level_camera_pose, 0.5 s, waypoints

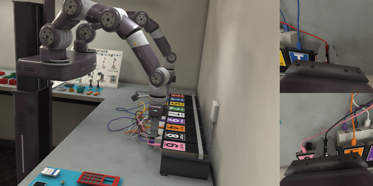R 89 424 981, 1 100 0, 16 0 99, 12. L 191 423 1575, -1 100 -1, 15 1 99, 12. Base. Camera 523, 2 26 96, 100 -8 0
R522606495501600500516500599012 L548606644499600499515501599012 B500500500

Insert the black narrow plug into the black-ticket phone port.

R524606495501600500516500599000 L549606644500600499515501599000
